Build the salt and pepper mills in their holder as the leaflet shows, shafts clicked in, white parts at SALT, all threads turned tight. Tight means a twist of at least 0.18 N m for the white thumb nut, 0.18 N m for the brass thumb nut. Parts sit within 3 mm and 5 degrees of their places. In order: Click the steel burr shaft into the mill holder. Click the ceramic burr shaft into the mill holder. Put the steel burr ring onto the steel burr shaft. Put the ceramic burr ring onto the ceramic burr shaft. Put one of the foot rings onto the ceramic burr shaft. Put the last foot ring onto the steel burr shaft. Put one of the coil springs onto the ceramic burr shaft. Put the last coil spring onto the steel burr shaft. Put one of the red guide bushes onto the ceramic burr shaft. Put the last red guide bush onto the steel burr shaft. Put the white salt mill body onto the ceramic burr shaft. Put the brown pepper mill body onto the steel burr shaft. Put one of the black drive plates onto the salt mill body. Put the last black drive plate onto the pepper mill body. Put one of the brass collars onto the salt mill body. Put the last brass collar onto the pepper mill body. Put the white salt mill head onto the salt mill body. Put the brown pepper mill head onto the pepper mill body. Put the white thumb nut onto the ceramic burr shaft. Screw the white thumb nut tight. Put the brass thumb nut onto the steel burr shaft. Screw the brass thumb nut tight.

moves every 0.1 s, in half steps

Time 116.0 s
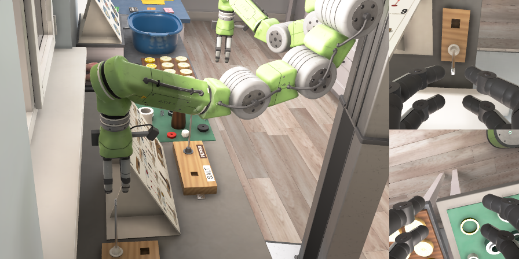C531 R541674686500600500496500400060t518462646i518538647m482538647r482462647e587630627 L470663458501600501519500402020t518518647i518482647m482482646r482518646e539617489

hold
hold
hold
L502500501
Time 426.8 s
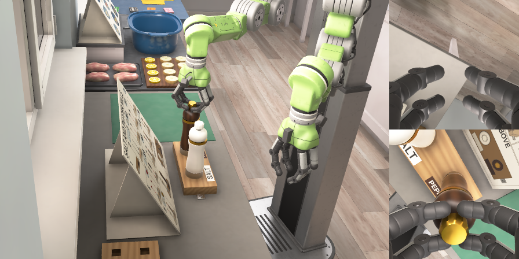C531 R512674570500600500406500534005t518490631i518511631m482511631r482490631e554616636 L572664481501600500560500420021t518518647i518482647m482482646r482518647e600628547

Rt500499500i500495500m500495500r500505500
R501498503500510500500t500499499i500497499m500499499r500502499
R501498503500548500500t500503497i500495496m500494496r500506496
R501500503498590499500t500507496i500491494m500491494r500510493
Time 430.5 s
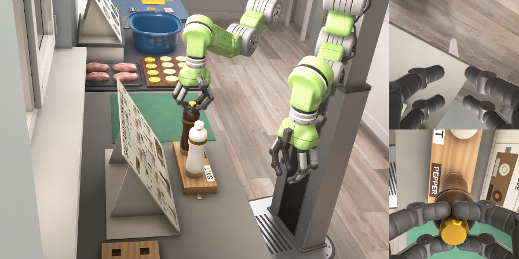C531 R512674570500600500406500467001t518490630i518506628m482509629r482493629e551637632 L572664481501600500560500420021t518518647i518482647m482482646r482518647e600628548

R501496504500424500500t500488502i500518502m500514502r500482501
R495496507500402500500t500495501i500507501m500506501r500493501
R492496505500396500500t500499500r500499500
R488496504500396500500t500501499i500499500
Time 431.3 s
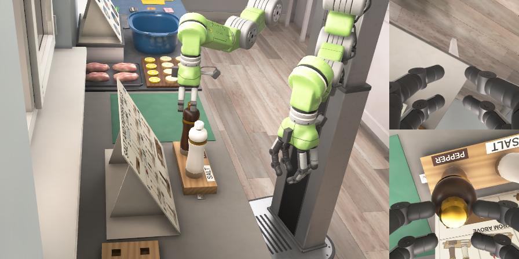C531 R508673571501600500498500400034t518476631i518525631m482525631r482475631e550630632 L572664481501600500560500420021t518518647i518482647m482482646r482518647e600628548

R498498499
Re501490503
hold
hold
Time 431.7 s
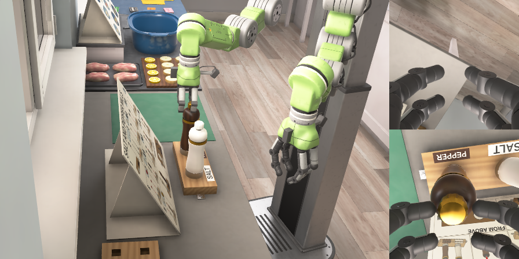C531 R508673570501600501507501400034t518476631i518525631m482525631r482475631e549629632 L572664481500600500560500420021t518518647i518482647m482482646r482518647e600628548

Rt500502500i500497500m500497500r500503500
Rt500504500i500495500m500495500r500505500
Rt500504500i500495500m500495500r500505500
Rt500503500i500495500m500495500r500505500
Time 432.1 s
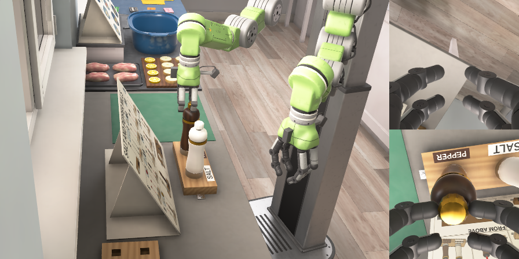C531 R508673570500600500507500400026t518479631i518521631m482520631r482480631e549629632 L572664481501600500560500420021t518518647i518482647m482482646r482518647e600628548

Rt500503500i500495500m500495500r500505500
Rt500498500i500495500m500495500r500505500
Ri500500499m500495500r500505500
Rm500495500r500505500
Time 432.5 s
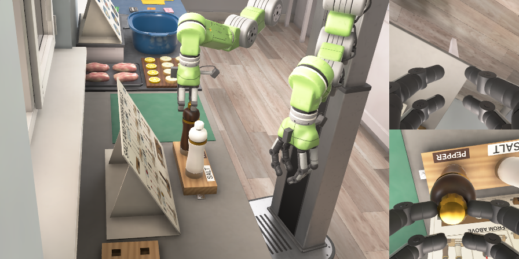C531 R508672570500600500507500400025t518478631i518519631m482515631r482485631e549629632 L572664481500600500560500420021t518518647i518482647m482482646r482518647e600628548

Ri500501499m500495500r500505500
Rm500495500r500505500
Rm500495500r500505500
Rm500495500r500505500
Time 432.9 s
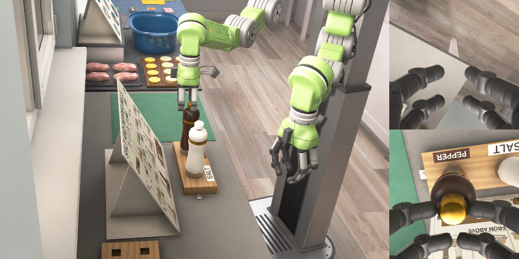C531 R508673570500600500507500400027t518477631i518520631m482509631r482491631e549629632 L572664481501600500560500420021t518518647i518482647m482482646r482518647e600628548

Rm500495500r500505500
Rt500506498i500495498m500496497r500504497
Rt500514494i500485492m500487490r500513490
Rt500520489i500475484m500478481r500522482
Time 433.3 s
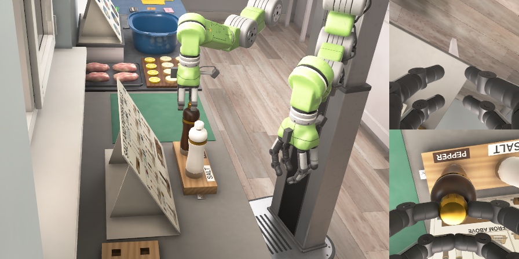C531 R508673570500600501507501400021t518481630i518518630m482505629r482495629e549629632 L572664481501600500560500420021t518518647i518482647m482482646r482518647e600628548

R501498504500502500500t500520488i500473482m500476480r500524481
R502498505500518500500t500519489m500476482
R502496507500538500500i500472482
R501496509499548502500
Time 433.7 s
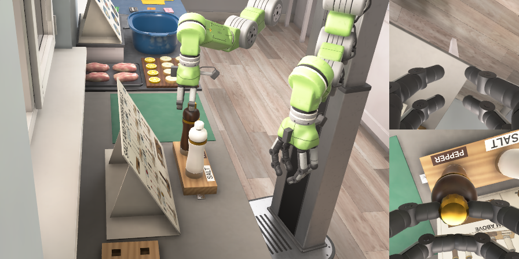C531 R508673571500600500490501401020t518483630i518518630m482505629r482495629e550630632 L572664481501600500560500420021t518518647i518482647m482482646r482518647e600628548

R503498510500548500500
R503498510500548500500
R503498510500550500500
R505498510500550500500
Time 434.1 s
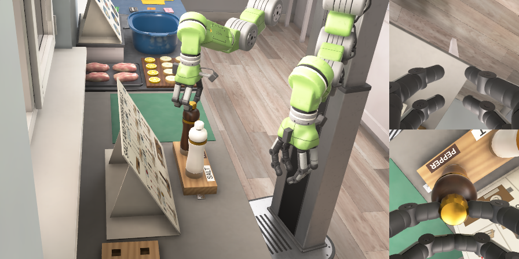C531 R508673572500600500457500410020t518483630i518518630m482505629r482495629e550632633 L572664481501600500560500420021t518518647i518482647m482482646r482518647e600628548

R505498508500550500500
R505498508500550500500e502500505 Le499502497
R505498508500550500500
R505498508500550500500
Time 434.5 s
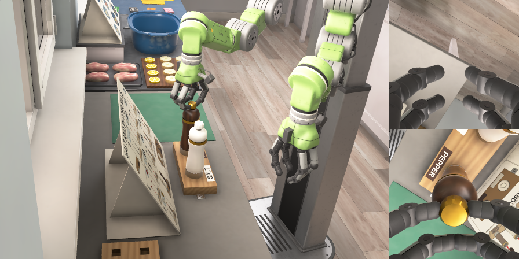C531 R509673573501600500432500427020t518482631i518518631m482505629r482495629e551633634 L572664481501600500561500420021t518518647i518482647m482482646r482518647e600628547

R505498508500550500500
R505498510500550500500
R503498510500550500500
R502498511500550500500
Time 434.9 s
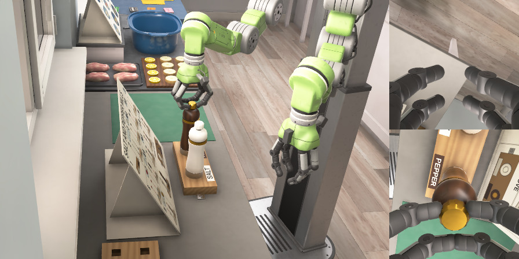C531 R511673573500600500409500459019t518483631i518518630m482505629r482495629e551635635 L572664481500600500561500420021t518518647i518482647m482482646r482518647e600628548

R504498512500550500500
R504498512500550500500
R503498514500546500500
R501498515499530502500
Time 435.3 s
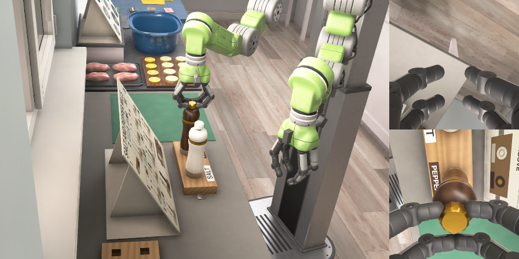C531 R512673573500600500400500490017t518484631i518517631m482505629r482495629e552637634 L572664480501600501561500420021t518518647i518482647m482482646r482518647e600628548

hold
hold
R502496507500500500500
hold
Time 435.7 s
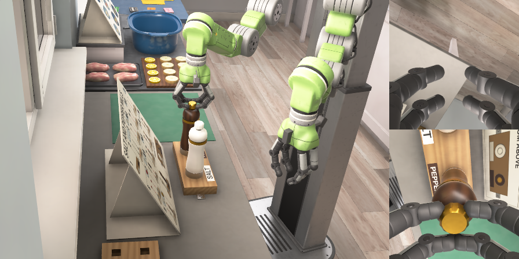C531 R512673573500600500400500492016t518485631i518517631m482505629r482495629e552637634 L572664481501600500560500420021t518518647i518482647m482482646r482518647e600628548

hold
hold
Rt500515491i500477485m500479485r500521485
Rt500507496i500489494m500490494r500510494
R500496511t500499500i500499500m500501500r500499500
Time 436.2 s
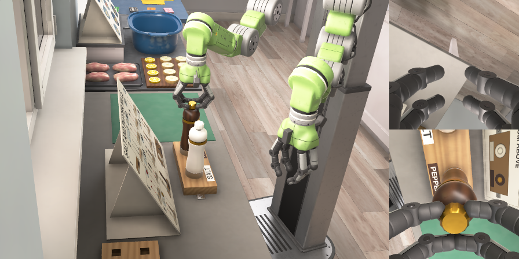C531 R512673573500600500400500492016t518485631i518517631m482505629r482495629e552637634 L572664481501600500560500420021t518518647i518482647m482482646r482518647e600628548

Ri500501500m500502500r500498500
Rt500498500i500502500m500503500r500497500
Rt500498499i500502499m500503499r500497499
Rt500496499i500503499m500505500r500495500
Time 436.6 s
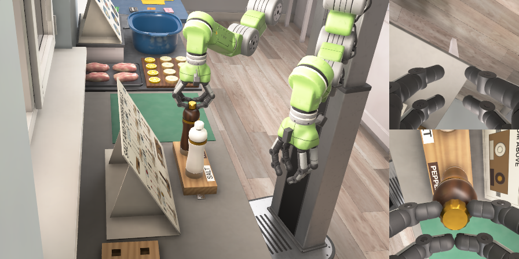C531 R512672574500600500400500493023t518482631i518520632m482508629r482492629e552637634 L572664481500600500560500420021t518518647i518482647m482482646r482518647e600628548

Rt500491500i500509499m500515501r500485501
R501500503t500489500i500512499m500516501r500484501
Rt500495500i500508500r500487501
Rt500501500i500501500r500494501
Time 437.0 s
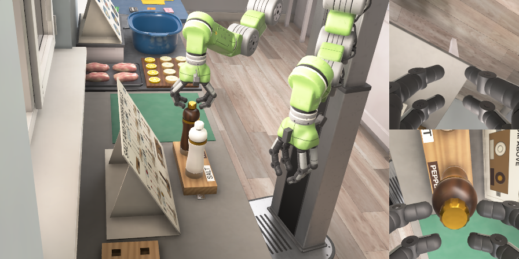C531 R512673574500600500400500492043t518472631i518530631m482523630r482477630e552637634 L572664481501600500560500420021t518518647i518482647m482482646r482518647e600628547

Ri500496500
Rt500502500i500495500
hold
hold
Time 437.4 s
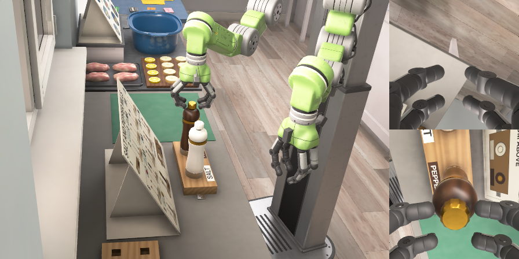C531 R512673574500600500400500492035t518475631i518526631m482525630r482475631e552637634 L572664481501600500560500420021t518518647i518482647m482482646r482518647e600628547

hold
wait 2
R502498501500502500500
hold
hold
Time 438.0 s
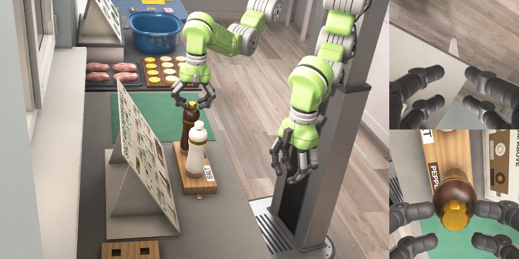C531 R512673573500600500400500493035t518475631i518525631m482525630r482475631e552637634 L572664481501600500560500420021t518518647i518482647m482482646r482518647e600628547

hold
R499474508498494499500t500495500i500505500m500505500r500495500
R494448517498486499500t500491503i500510505m500511505r500489505
R483438528500478500500t500489507i500512508m500512508r500488508
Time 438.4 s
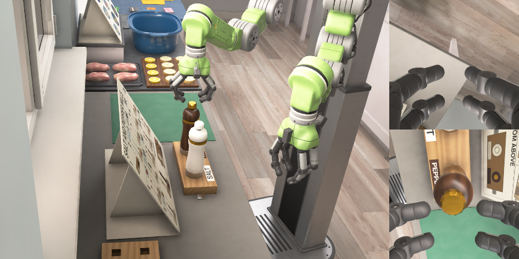C531 R511666575500600499401500486047t518469633i518531633m482532633r482469633e552633635 L572664481501600500560500420021t518518647i518482647m482482646r482518647e600628547

R472444541500472500500r500491507
R455462558500468500500m500504504
R442484572502466501500
R435496579502466501500
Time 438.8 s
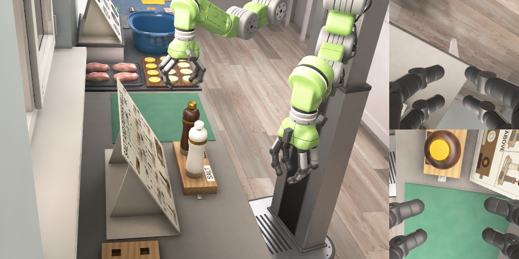C531 R501659588500600499407500463059t518463638i518538638m482538638r482462639e550625641 L572664481500600500560500420021t518518647i518482647m482482646r482518647e600628547

R435496579500466500500
R435496579500466500500
R441496574502468501500t500499501
R455498560502474501500
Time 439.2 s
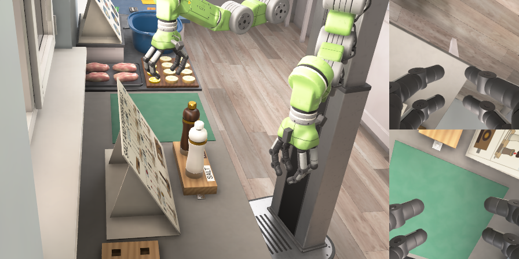C531 R488659603500600499418500442060t518463638i518538638m482538639r482462639e546623648 L572664481500600500560500420021t518518647i518482647m482482646r482518647e600628547

R467496543502482501500
R483498524502490501500
R495498509
Re508470507
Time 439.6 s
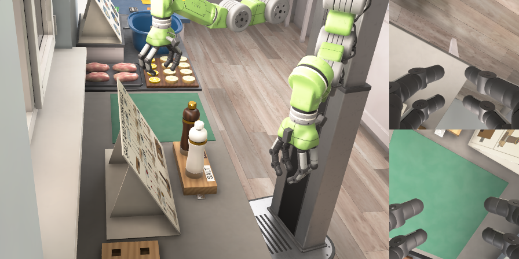C531 R485659607500600500422500437060t518462639i518538638m482538639r482462639e544621649 L572664481501600500560500420021t518518647i518482647m482482646r482518647e600628547

hold
hold
hold
hold
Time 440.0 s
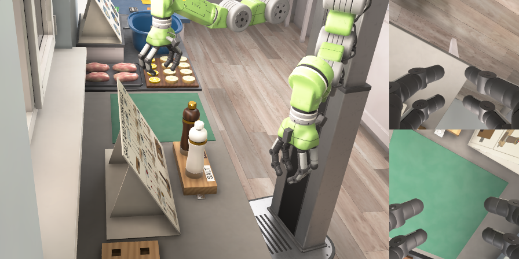C531 R485659607500600500422500437060t518462639i518538638m482538639r482462639e544621649 L572664481501600500560500420021t518518647i518482647m482482646r482518647e600628547

hold
hold
hold
hold
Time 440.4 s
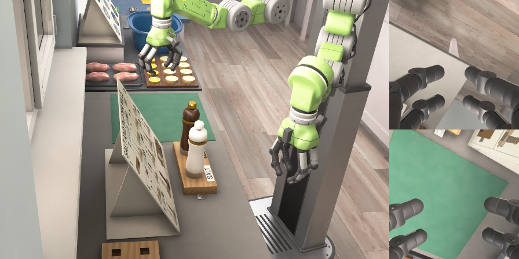C531 R485659607500600500422500437060t518462639i518538638m482538639r482462639e544621649 L572664481501600500560500420021t518518647i518482647m482482646r482518647e600628547

done
